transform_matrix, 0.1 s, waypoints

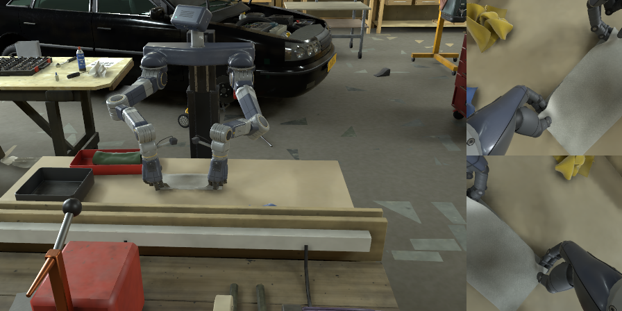R 573 -111 845, -59 -4 -80, 78 20 -59, 4, tips 16 39 123, 23 59 124, 6 57 124, -10 41 60, -22 41 54. L 559 123 844, -59 4 -80, -79 19 59, 2, tips 16 -39 123, 24 -57 126, 6 -56 125, -10 -40 62, -22 -41 54. Base. Camera 2213 287 1744, -90 -5 -43, -5 100 -1
right matrix: -0.179 0.784 -0.594 0.573 0.980 0.196 -0.037 -0.111 0.087 -0.589 -0.804 0.845; gripper: 0.004; thumb: 0.016 0.039 0.123; index: 0.023 0.059 0.124; middle: 0.006 0.057 0.124; ring: -0.010 0.041 0.060; little: -0.022 0.041 0.054
left matrix: -0.178 -0.786 -0.592 0.559 -0.981 0.189 0.043 0.123 0.078 0.589 -0.805 0.844; gripper: 0.002; thumb: 0.016 -0.039 0.123; index: 0.024 -0.057 0.126; middle: 0.006 -0.056 0.125; ring: -0.010 -0.040 0.062; little: -0.022 -0.041 0.054
base: 0.000 0.000 0.000

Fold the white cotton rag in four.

right matrix: -0.178 0.781 -0.599 0.571 0.979 0.199 -0.031 -0.112 0.095 -0.592 -0.800 0.846; gripper: 0.024; thumb: 0.015 0.026 0.125; index: 0.024 0.068 0.125; middle: 0.007 0.068 0.126; ring: -0.010 0.040 0.065; little: -0.021 0.040 0.056
left matrix: -0.172 -0.782 -0.599 0.557 -0.981 0.191 0.032 0.123 0.090 0.593 -0.800 0.845; gripper: 0.023; thumb: 0.015 -0.026 0.125; index: 0.024 -0.067 0.125; middle: 0.006 -0.067 0.125; ring: -0.010 -0.041 0.064; little: -0.022 -0.040 0.056
